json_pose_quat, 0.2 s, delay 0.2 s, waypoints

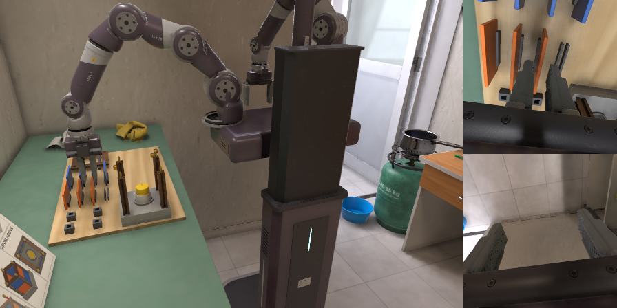R 345 -62 213, 0 0 -100, 0 100 0, 94. L 119 605 94, -1 -1 -100, 0 -100 1, 20. Base. Camera -858 496 563, 86 -31 -41, -34 -94 1
{"right": {"position": [0.345, -0.062, 0.213], "rotation": [0.001, 0.000, -1.000, 0.001], "gripper": 0.094}, "left": {"position": [0.119, 0.605, 0.094], "rotation": [0.004, 1.000, 0.000, -0.004], "gripper": 0.020}, "base": [0.000, 0.000, 0.000]}

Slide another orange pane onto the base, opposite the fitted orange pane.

{"right": {"position": [0.344, -0.062, 0.213], "rotation": [0.000, 0.000, -1.000, 0.000]}, "left": {"position": [0.120, 0.605, 0.089], "rotation": [0.001, 1.000, -0.005, 0.001]}}
